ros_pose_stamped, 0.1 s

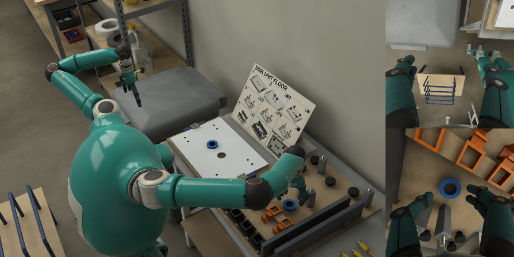R 521 -335 919, 0 1 -100, -49 87 1, 64, tips 0 -41 145, 12 40 147, -12 40 147. L 221 454 1076, 0 0 -100, 0 -100 0, 126, tips 0 75 145, 12 -74 147, -12 -74 147. Base. Camera -206 -1105 2158, 32 70 -64, 87 -48 -9
right_pose: {position: {x: 0.5211, y: -0.3354, z: 0.9194}, orientation: {x: 0.255, y: -0.967, z: -0.007, w: 0.000}}
right_gripper: {position: 0.0639}
right_thumb: {thumb_x: 0.0000, thumb_y: -0.0411, thumb_z: 0.1454}
right_index: {index_x: 0.0115, index_y: 0.0401, index_z: 0.1469}
right_middle: {middle_x: -0.0115, middle_y: 0.0397, middle_z: 0.1469}
left_pose: {position: {x: 0.2209, y: 0.4540, z: 1.0756}, orientation: {x: 1.000, y: 0.000, z: 0.000, w: 0.000}}
left_gripper: {position: 0.1261}
left_thumb: {thumb_x: 0.0000, thumb_y: 0.0751, thumb_z: 0.1454}
left_index: {index_x: 0.0115, index_y: -0.0741, index_z: 0.1465}
left_middle: {middle_x: -0.0115, middle_y: -0.0741, middle_z: 0.1465}
base: {forward: 0.0000, left: 0.0000, turn_left: 0.000}

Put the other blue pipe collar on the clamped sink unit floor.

right_pose: {position: {x: 0.5211, y: -0.3354, z: 0.9014}, orientation: {x: 0.255, y: -0.967, z: -0.007, w: 0.000}}
right_gripper: {position: 0.0646}
right_thumb: {thumb_x: 0.0000, thumb_y: -0.0416, thumb_z: 0.1453}
right_index: {index_x: 0.0115, index_y: 0.0405, index_z: 0.1469}
right_middle: {middle_x: -0.0115, middle_y: 0.0396, middle_z: 0.1469}
left_pose: {position: {x: 0.2211, y: 0.4539, z: 1.0756}, orientation: {x: 1.000, y: 0.000, z: 0.000, w: 0.000}}
base: {forward: 0.0000, left: -0.0002, turn_left: 0.000}
